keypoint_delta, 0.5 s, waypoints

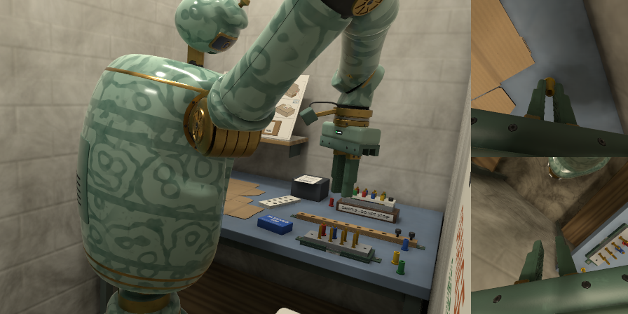R 214 173 682, -1 100 0, -39 0 92, 19. L -298 362 1527, -3 100 0, -33 -1 95, 13. Base. Camera 1203, 1 18 98, 100 -7 0

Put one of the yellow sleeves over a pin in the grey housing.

R500500500 L533428486503501488498501512 B500500500
